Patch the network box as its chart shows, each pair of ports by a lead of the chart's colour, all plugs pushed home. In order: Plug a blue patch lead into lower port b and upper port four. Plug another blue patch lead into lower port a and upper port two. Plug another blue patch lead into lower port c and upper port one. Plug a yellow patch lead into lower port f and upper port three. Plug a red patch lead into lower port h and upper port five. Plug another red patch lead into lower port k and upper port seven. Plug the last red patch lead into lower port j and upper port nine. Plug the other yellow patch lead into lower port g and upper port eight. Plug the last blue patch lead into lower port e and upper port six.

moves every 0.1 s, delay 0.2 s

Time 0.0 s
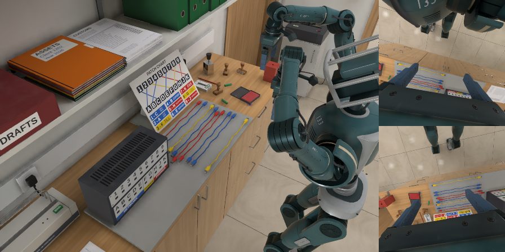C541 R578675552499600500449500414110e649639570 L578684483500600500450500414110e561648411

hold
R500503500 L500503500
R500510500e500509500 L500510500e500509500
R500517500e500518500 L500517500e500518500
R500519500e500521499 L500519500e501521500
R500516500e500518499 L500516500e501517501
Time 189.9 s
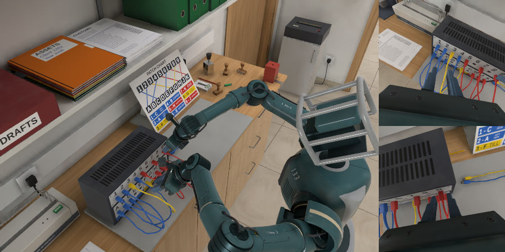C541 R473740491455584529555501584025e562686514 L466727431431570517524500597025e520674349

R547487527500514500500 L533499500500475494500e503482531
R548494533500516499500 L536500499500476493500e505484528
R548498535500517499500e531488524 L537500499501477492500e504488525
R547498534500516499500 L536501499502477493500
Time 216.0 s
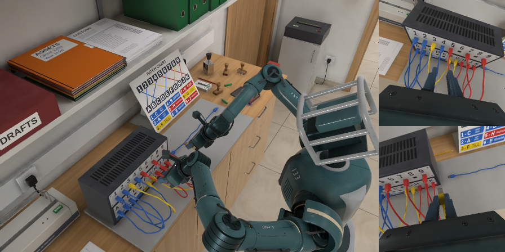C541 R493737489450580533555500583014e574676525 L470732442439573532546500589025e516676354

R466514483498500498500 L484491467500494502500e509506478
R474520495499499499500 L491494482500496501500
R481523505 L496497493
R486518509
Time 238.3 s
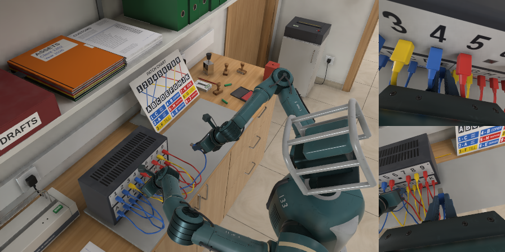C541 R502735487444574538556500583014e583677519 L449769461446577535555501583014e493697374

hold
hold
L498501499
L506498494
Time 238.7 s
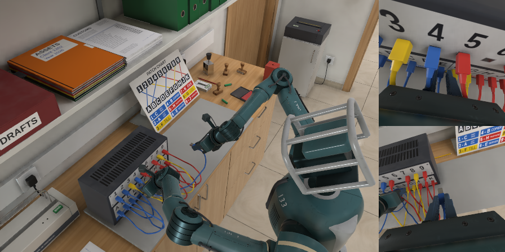C541 R501736488444574537556500583014e583677519 L449769461447576537556500583021e492697373

L517492488
L528479482e502475480
R499500499 L534465480e505467476
R498500498 L531455481e508466475
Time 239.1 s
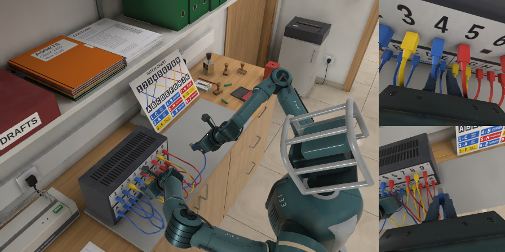C541 R501736488444574537556500583014e583677519 L454766457447576536556500583022e492694370

R495501496500500499500 L523450482e511466475
R486502489499500498500 L512451474500498500500e512470469
R475502481498499497500 L502456464501495501503e511476461
R465503474497499496500 L490466454502493501500e509486455
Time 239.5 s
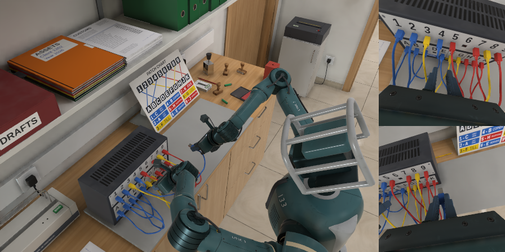C541 R499736486445575537556500583014e581676518 L466746448446576536556500583022e496680359

R458504469496499495500 L480475449502492502500e508494452
R455504467496499495500 L476481446501491503500e509499453
R456504468496499495500 L476483447501491503500e511502456
R460508474497499496500 L480486455501493502500e510504463
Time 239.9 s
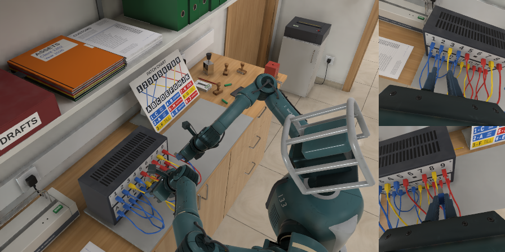C541 R483737474450580533555500583014e566676508 L460732428440573532546499589025e500673339

R465513482498499497500 L483489465501494502500e509504472
R473519495 L490494480
R481523505499500500500 L496497492
R487518508
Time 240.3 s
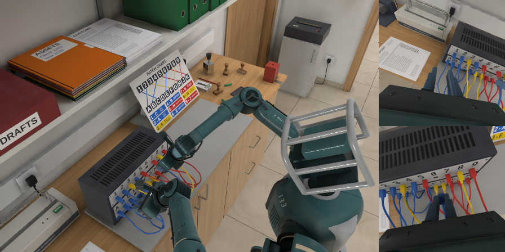C541 R466742464455585529554500584014e550682494 L452727409434570527537499593025e504674323

R490510507 L500499500500499500500
R493504505
R496501503
hold
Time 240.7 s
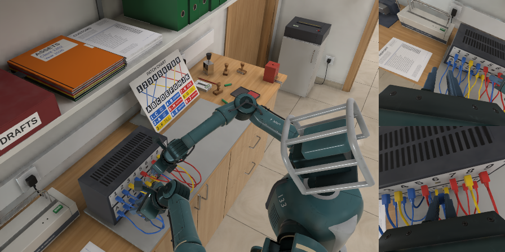C541 R460749467455585528554501584014e546688492 L451726409434570527537499593025e505675321

hold
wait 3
L499500501
hold
hold
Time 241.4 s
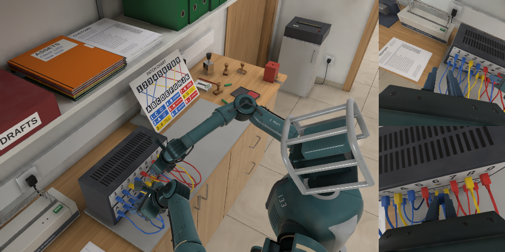C541 R460749467455585528554501584014e546688492 L451726409434570527537499593025e505675321

hold
R499499500
R497499501
R495499501501500500500
R494499502
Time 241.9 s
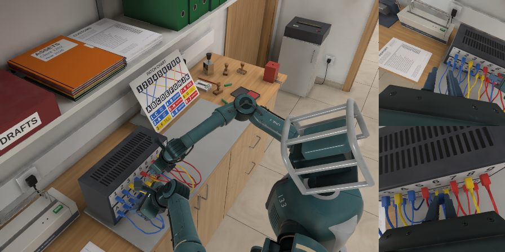C541 R459748467455585528554501584014e546688492 L451726409434570527537499593025e505675322

R495499503
R496500504
R495500503
R495500504
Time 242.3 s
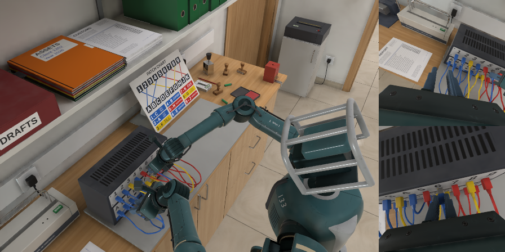C541 R457748468455585529554500584014e545689491 L451726409434570527537499593025e505675322

R494500505
R493500505 L500501501
R494500505
R492500506
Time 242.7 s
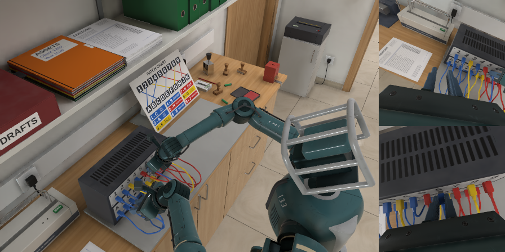C541 R456748469456585529554500584014e545690490 L451726409434570527537499593025e505675322

R491500507
R490500508
hold
hold
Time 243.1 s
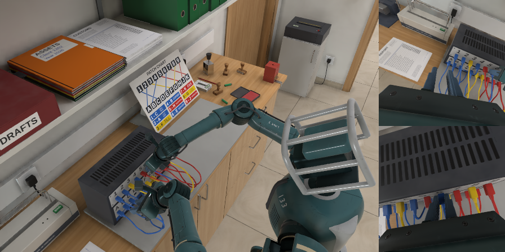C541 R454748470456585529554500584014e544691489 L452726409434570527537499593025e505675322

hold
R495500505
R497500504501500502511
R497500503
R498501502
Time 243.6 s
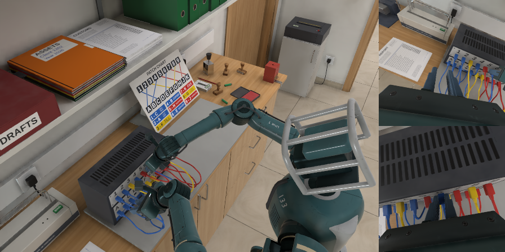C541 R454748470456585529554500584014e544691489 L451726409434570527537499593025e505675322

hold
R500499501
R504489498
R512477493
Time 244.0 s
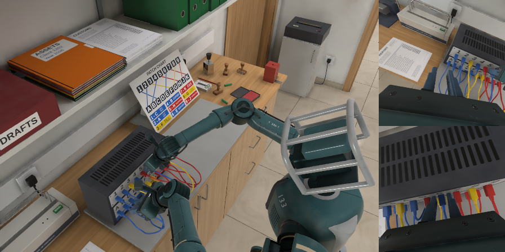C541 R454748470456585529554500584025e544691489 L451726409434570527537499593025e505675322

R523465486500500501500 L501499499
R533460483501500502500e520467507 L503499498
R544467482502500503500 L506500496
R552479482503500504500 L509500494
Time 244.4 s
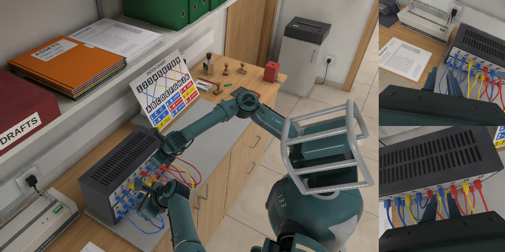C541 R461736466454584529554500584025e547684491 L451726409434570527537499593025e505675322

R555488483503500505500 L511500493
R553493485503500505500 L510500493
R542496488503500503500 L508500495
R528498492502500502500e510488500 L505500497
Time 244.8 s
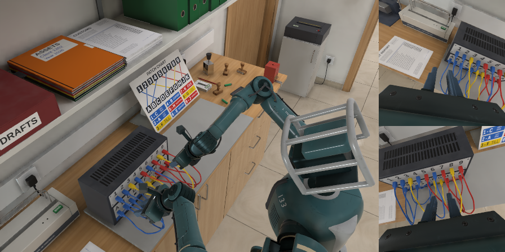C541 R484728459448579533554500584025e559672496 L455726406434570527537499593025e506675319

R513500496 L502500499
R504501499
L500501500
hold
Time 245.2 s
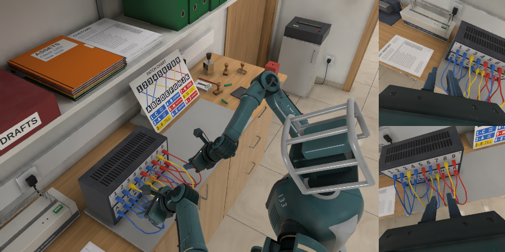C541 R494727456445576535554500584025e564666498 L457726405434570527537499593025e507675317

hold
hold
hold
hold
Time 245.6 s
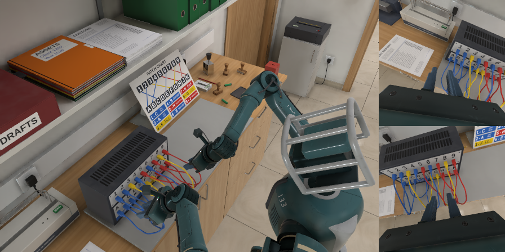C541 R494727456446577535554500584025e564667498 L457726405434570526537499593025e507675317

hold
hold
hold
hold
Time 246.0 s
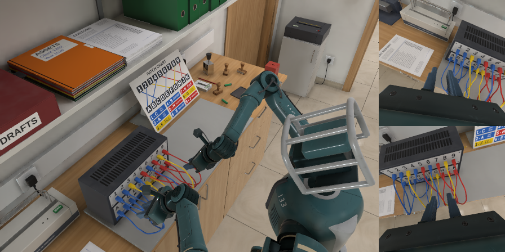C541 R494727456446577535554500584025e564667498 L457726405434570526537499593025e507675317

done
